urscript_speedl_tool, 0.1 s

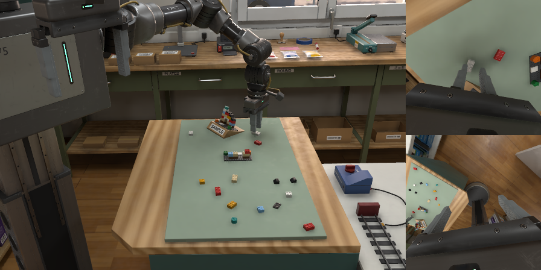R -178 183 557, 0 100 0, -70 0 -72, 110. L 177 634 1277, 0 100 0, -60 0 -80, 28. Base. Camera 1545, -2 46 89, 100 3 0

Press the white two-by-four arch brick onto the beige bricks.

speedl(in_tool([0.000, 0.000, 0.000, 0.00, 0.00, 0.00]), a=5) # right
rq_move(0) # right
speedl(in_tool([-0.014, -0.023, 0.014, 0.02, 0.00, 0.37]), a=5) # left
rq_move(191) # left
set_base([0.000, 0.000, 0.00])
